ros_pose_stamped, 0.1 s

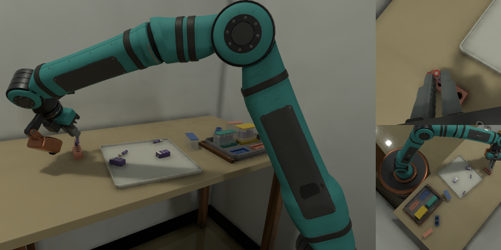R 612 595 80, 52 -41 -75, -61 -79 0, 9. Camera -243 541 367, 88 -37 -29, -37 -93 6
pose: {position: {x: 0.6120, y: 0.5947, z: 0.0804}, orientation: {x: 0.886, y: -0.302, z: 0.334, w: 0.115}}
gripper: {position: 0.0090}

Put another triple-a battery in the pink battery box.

pose: {position: {x: 0.6111, y: 0.5987, z: 0.0732}, orientation: {x: 0.878, y: -0.299, z: 0.352, w: 0.120}}
gripper: {position: 0.0000}
